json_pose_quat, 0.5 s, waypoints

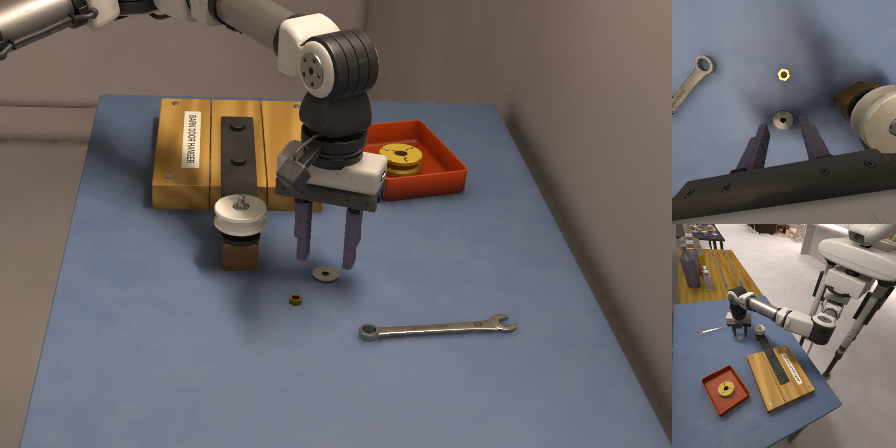R 686 -250 32, 0 0 -100, -75 66 0, 42. Base. Camera 190 -1199 679, 41 77 -50, 90 -44 7
{"arm": {"position": [0.686, -0.250, 0.032], "rotation": [0.001, -0.411, 0.911, -0.002], "gripper": 0.042}, "base": [0.000, 0.000, 0.000]}

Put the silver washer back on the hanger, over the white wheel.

{"arm": {"position": [0.686, -0.252, 0.010]}}
